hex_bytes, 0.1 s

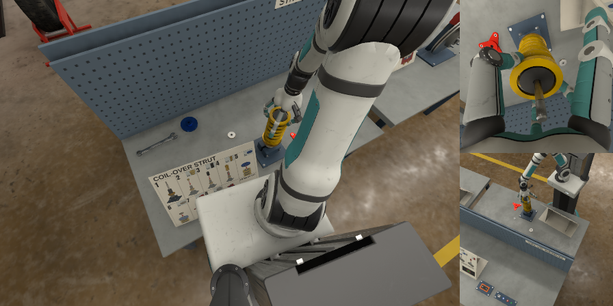R 202 688 505, -7 100 -1, -72 -5 69, 73, tips 0 -45 146, 99 -32 140, 27 36 147, -26 35 146, -90 -29 145. Base. Head -19 64. Camera 983, 0 90 44, 100 0 0

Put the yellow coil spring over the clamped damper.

8008008008008008004208006D78028237F27E588F8E98027658E98027B97F17C9800800800800800
